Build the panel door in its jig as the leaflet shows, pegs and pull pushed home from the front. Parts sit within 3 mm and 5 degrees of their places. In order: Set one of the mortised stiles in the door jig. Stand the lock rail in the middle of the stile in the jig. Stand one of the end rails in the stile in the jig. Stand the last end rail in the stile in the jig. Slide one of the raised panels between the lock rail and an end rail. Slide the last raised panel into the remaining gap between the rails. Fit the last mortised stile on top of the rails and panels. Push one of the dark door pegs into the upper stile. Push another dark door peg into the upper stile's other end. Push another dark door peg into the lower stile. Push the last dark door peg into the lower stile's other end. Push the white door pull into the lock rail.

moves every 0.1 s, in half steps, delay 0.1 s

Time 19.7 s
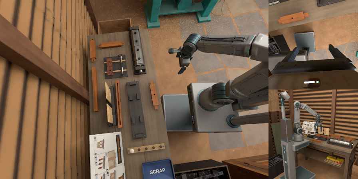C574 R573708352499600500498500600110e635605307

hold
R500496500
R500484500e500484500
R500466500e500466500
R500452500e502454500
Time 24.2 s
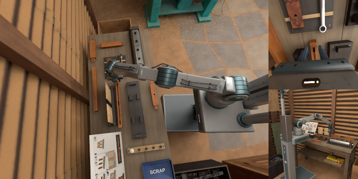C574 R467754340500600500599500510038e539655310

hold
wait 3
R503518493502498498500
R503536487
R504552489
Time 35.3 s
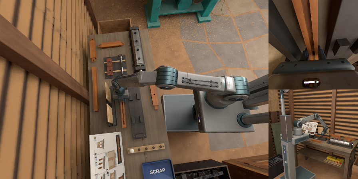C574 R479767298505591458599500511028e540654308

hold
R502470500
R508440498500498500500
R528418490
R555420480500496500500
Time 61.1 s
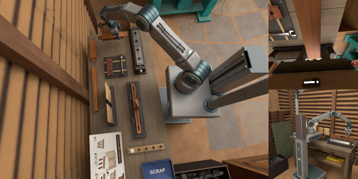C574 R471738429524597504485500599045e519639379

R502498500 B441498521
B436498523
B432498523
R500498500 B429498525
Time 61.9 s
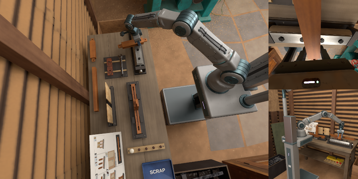C574 R512737415523597507472500596045e566639372

B429498523
B432498522
B437498520
B443498518
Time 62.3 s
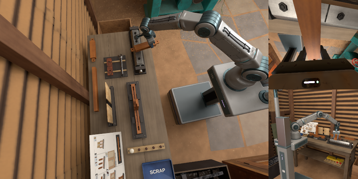C574 R538737409523597509464500593045e598639371

B449499515
B456499513
R500500502 B464499511
B472499509
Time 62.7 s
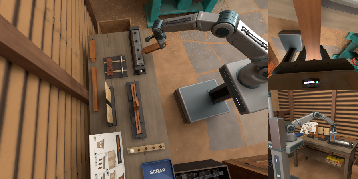C574 R553737408522597510460500592045e612639372

B480499505
B489499502
hold
hold
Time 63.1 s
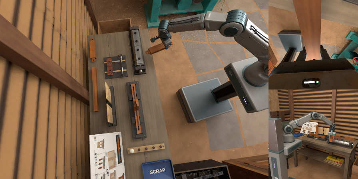C574 R561737407522597510459500591045e620639372

hold
hold
hold
hold
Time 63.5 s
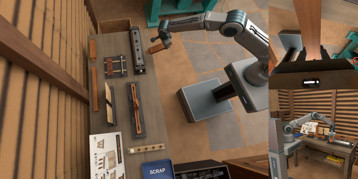C574 R560737407522597510459500591045e619639372

R483498477497502514500 B500500500
R467498454496506528500
R455496439496506538500
R453496437494506538500
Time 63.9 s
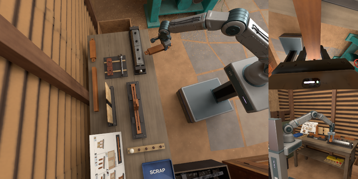C574 R557737403514599508461498592045e621636371

R452494435494508538500
R450494433494508538500
R448492427496506538500
R446490425494506538500
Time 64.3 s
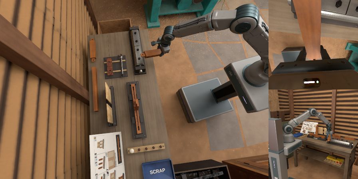C574 R546737388484599504468491594045e624626366

R444488423494506538500
R442486423494506538500
R440486421494506536500
R440486421492506536500
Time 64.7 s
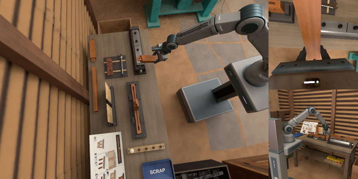C574 R536734374462592502474487596045e625623362

R442486423492504538500
R442486423492504538500
R444488423490504537500
R444490427490504537500
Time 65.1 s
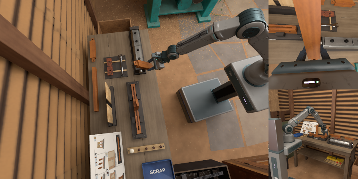C574 R524732358439580499481487597045e623624357

R446490431490502537500
R446492433490502537500
R448494435488500537500
R451498437486500535500
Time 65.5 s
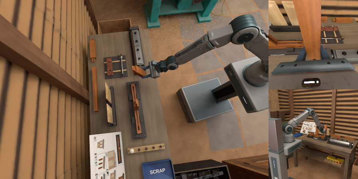C574 R512730343421561496487490599045e619630354

R453502443486500535500
R455504447486498535500
R461506454488498531500
R470504464490498528500
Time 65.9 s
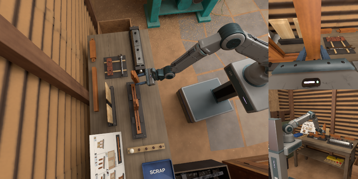C574 R502730331408539490488497599045e613642355

R479502473493498520500
R489502483495498512500
R494500494
hold
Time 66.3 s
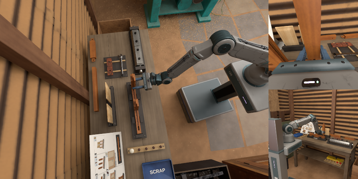C574 R498731325404525488487500599045e610652355

hold
hold
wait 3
R502504496
R502508494500498502500
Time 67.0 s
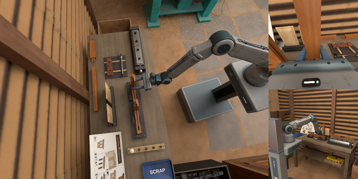C574 R498731324404524487487500599045e610653355

R502514496
R500514500
R500516500
R500518500
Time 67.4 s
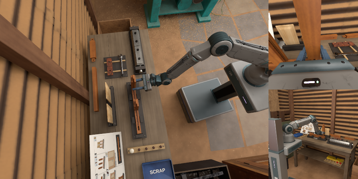C574 R498734324404523486486500599045e609655355

R500526500
R500530500
R500528500
R500524500
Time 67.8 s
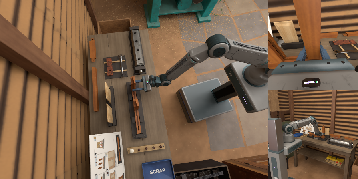C574 R498739324404523486486500599045e608659354

R500516500
hold
hold
R500508500500500498517
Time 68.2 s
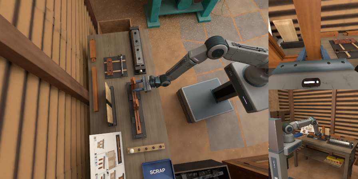C574 R498741324404523486486501599045e608661354

hold
hold
hold
hold
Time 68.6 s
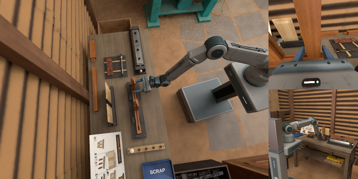C574 R498742324404524486486501599062e608662354

hold
R528492504
R556484507502500500500
R569482512508496496500e517442525
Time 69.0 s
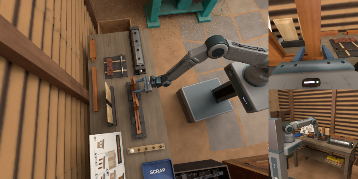C574 R501741324404524486486500599062e608660355

R563486512514492493500
R545490517523490487500
R527494516529490486500
R515496517533490484500
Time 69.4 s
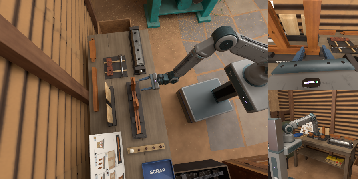C574 R512739327406531485481489598062e612648358

R509498517533488484500
R505496518533488484500
R503498518531488484500
R501498516531488484500
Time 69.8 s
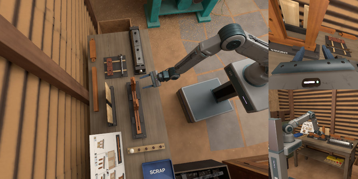C574 R514738331412545486471470591062e614640353

R503500516531486484500
R501498516531486484500
R501498518529484484500
R499496516529484484500
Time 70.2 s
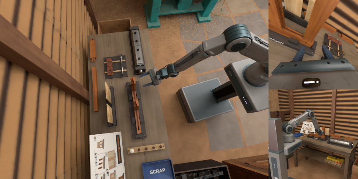C574 R514738335420559489456454577062e616634347

R499498516529484484503
R499498514529482482500
R499498516527482481500
R501496518527482483500
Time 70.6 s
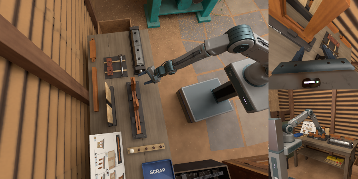C574 R514737338429570493441446560065e616632346

R501498516527482483500
R501498516527482481500
R501498518527484483500
R503498514517490489500
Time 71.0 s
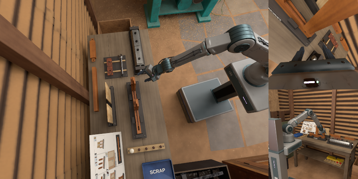C574 R514737341437578498429444543065e616632345

R502498502
hold
hold
hold
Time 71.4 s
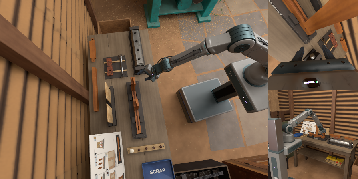C574 R514737342440580500426445538065e616632345

hold
B503500498
B510500492
B522500482
B534499472
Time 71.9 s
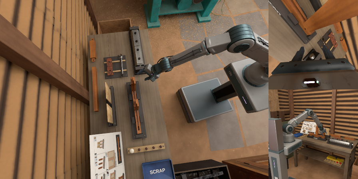C574 R513736343440580500426444539065e615632345

R496502504 B545498463
R498502504 B554498457
B561497453
B566497449
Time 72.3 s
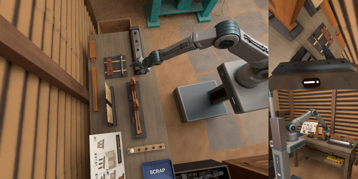C574 R498736359440580506431444546065e599632352

R500502502502502500500 B568497445
B569497445
R500500500500500500500 B568496445
B565497448
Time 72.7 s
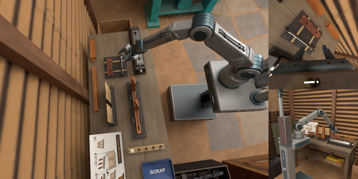C574 R475737386442580516439444556065e574632362

B559497454
R501498498 B551498461
B542498466
B532499476
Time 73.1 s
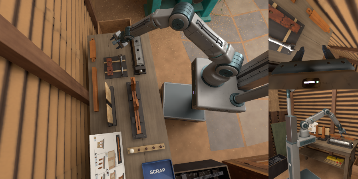C574 R459737414445580524447444564065e554632377

R502498499 B520499485
R500498496 B509499495
B509499502
B520500510
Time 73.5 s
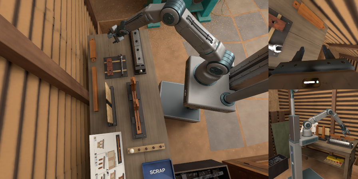C574 R454737424446580526450445567065e547632382

B537500518
B550501527
R495502498 B559501530
B562502533
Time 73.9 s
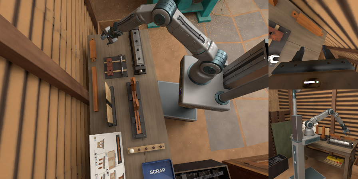C574 R438737419445580525448444565065e532632381

R499500498 B561502531
B554502529
B544501522
B530501516
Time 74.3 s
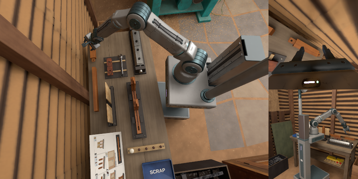C574 R407737405444580520442444560065e504632375

R503496505 B515500508
hold
hold
hold
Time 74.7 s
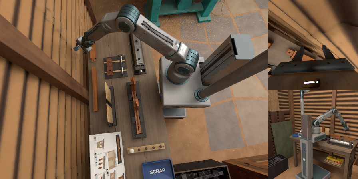C574 R397737399443580518440444558065e495632372

R500502498
hold
hold
hold
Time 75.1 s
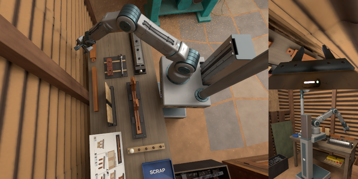C574 R398737400443580518441444558065e496632372

hold
hold
R506508507510494489500
R512514514519486477500
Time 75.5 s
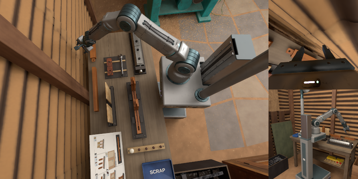C574 R398737400443580518441444558065e496632372

R513518517524484473500
R511518520527484475500
R513520517529482476500
R513518517529482476500
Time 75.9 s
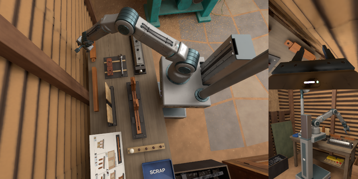C574 R400741404456585527425448540065e492636368

R513516519528484479500
R512518522527484477500
R512518522527484477500
R514518521527484475500
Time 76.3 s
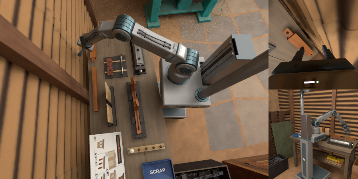C574 R402744407464585538414454523065e489639364

R515518519526484473500
R515518521526484473500
R513520519524484471500
R515520521524484471500
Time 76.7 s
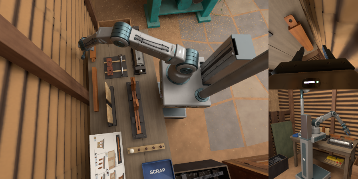C574 R406748412476582552404471502065e485647359

R514520521524484471500
R515520521524484473500
R513518519523486478500
R510514516520490483500
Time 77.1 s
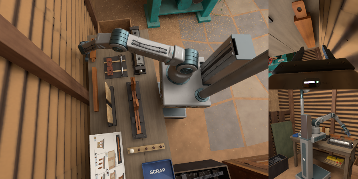C574 R409753416485576563401491488065e483655356

R507508511514492488500
R506504507509496494500
hold
R500502500502500500500
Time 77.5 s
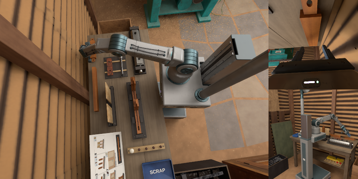C574 R410754419488571569402500483065e482658354

hold
hold
hold
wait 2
R499526511500504500500
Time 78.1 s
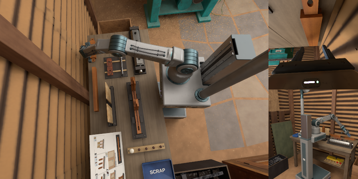C574 R410755419488571570402500483065e482658354

R495550522500506498500
R495560528500506498500
R496546526
R499534519
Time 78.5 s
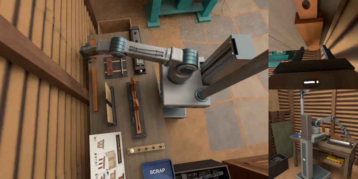C574 R409762422491571570401501486065e481668358

R500524516
R499514511
hold
hold
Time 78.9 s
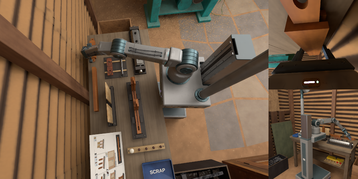C574 R409768426491571570401501486065e481675360

R500500500500500500460
R500500500500500500460
R500500500500500500460
R500500500500500500490
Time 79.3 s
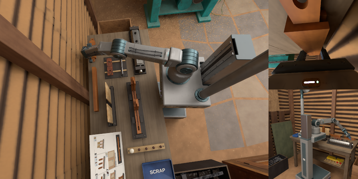C574 R409768426491571570401501486045e481675360

R500500500500500500490
R500500500500500500490
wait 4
R500470500
R500436500
R500406498
R501406498
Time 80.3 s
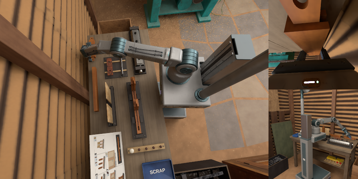C574 R408762426490571570401500486045e481669360

R500436500
hold
hold
R500500500
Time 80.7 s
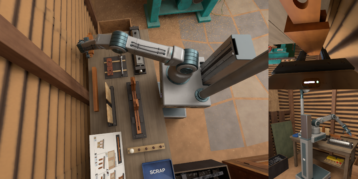C574 R409749425490571570401500486045e482658359

B499500501
B492500511
B479499529
R501496496 B468499546
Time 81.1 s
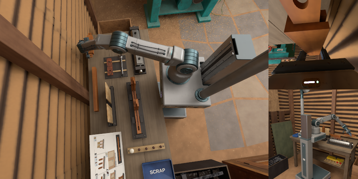C574 R409750424490571570401501485045e483658358

R502494491 B464498550
B470499540
R498502502 B483500522
hold
